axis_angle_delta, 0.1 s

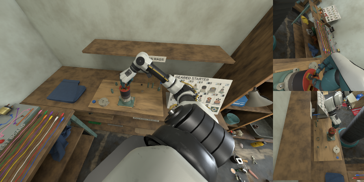R 434 -308 253, 28 1 -96, 8 100 3, 6, tips 15 31 124, 15 63 125, 7 43 70, -10 41 61, -22 40 57. Base. Head -43 49. Camera 50 -58 725, 48 -44 -76, -68 -74 0

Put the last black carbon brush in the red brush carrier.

position: 0.0 0.0 0.7; thumb: 0.0 0.1 0.0; index: 0.0 0.0 0.0; middle: -0.1 0.0 0.1; ring: 0.0 0.0 0.2; little: 0.1 0.0 0.2
base: 0.0 0.0 0.0
